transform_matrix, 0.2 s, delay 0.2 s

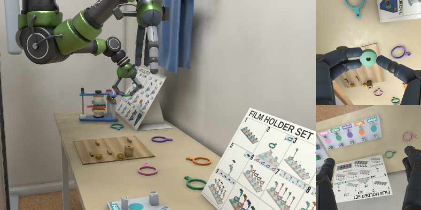R 301 -470 401, 0 1 -100, 14 99 1, 126, tips 0 -75 146, 12 74 147, -12 74 147. L 450 255 177, 0 -1 -100, 94 -35 0, 23, tips 0 22 129, 12 -18 131, -12 -18 131. Base. Camera 36 -1241 481, 35 91 -22, 94 -35 3
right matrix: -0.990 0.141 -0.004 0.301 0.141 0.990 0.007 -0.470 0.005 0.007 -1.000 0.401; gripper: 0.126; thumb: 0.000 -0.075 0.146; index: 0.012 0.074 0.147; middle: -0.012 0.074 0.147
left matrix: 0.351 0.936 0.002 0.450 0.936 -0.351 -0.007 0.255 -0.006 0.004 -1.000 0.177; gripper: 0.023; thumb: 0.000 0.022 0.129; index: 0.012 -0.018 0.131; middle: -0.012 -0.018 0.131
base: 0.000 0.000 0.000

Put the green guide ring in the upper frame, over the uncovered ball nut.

right matrix: -0.990 0.141 -0.005 0.301 0.141 0.990 0.006 -0.470 0.006 0.005 -1.000 0.401
left matrix: 0.163 0.987 0.001 0.447 0.987 -0.163 0.003 0.368 0.003 0.000 -1.000 0.177; gripper: 0.008; thumb: 0.000 0.018 0.127; index: 0.012 -0.015 0.129; middle: -0.012 -0.016 0.130
